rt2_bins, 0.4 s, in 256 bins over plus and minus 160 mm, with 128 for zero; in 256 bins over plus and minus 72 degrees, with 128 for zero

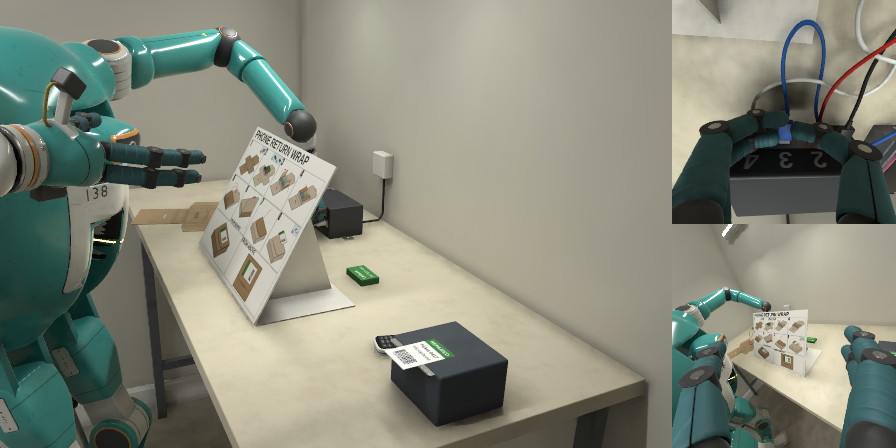R 364 -309 361, 26 96 -9, 92 -28 -27, 126, tips 0 -75 146, 12 74 147, -12 74 147. L 423 414 35, 7 12 -99, -55 83 6, 6, tips 0 15 130, 12 -4 131, -12 -12 130. Base. Camera 681 -941 497, -14 94 -32, 99 15 1

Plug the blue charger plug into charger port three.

0 128 128 128 128 128 128 0 128 128 128 128 128 128 128 128 128 130 128 130 123 128 128 255 128 128 128 128 128 128 128 128 128 128 128 128
